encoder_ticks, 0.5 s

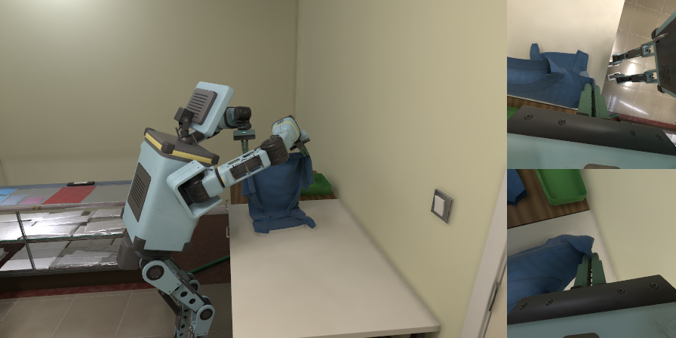R joints 135 19 -99 70 -97 74 -8, 692 -119 374, 58 1 -81, 71 -49 50, 4. L joints 125 23 -70 99 116 -95 -31, 410 17 383, -12 -32 -94, -91 41 -3, 3. Torso joints 441. Base. Camera -340 -1368 875, 47 81 -34, 86 -50 -1
3589,2268,926,2839,946,2886,1952,4,3472,2310,1253,3170,3365,969,1691,3,441,0,0,2048

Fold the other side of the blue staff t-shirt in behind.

3670,2238,952,2798,916,2905,1977,3,3535,2313,1333,3066,3448,927,1676,2,438,0,0,2048
